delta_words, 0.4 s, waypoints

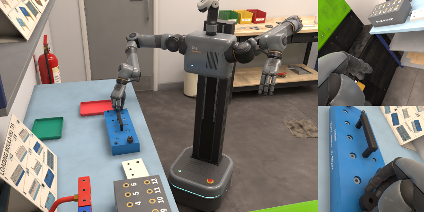R -219 854 1619, -1 100 1, -39 1 -92, 30, tips 16 24 123, 26 71 124, 6 70 125, -14 43 56. L 503 597 1350, 0 100 1, 40 -1 92, 96, tips 17 13 122, 29 -106 123, 6 -107 125, -18 -107 121. Base. Camera 928, 0 46 89, 100 -1 0

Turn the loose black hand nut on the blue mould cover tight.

R left 3 up 2 tipnear 1 ccw 34 close 1t501500501i500498500m500500500r500500500 L right 0 B500500500
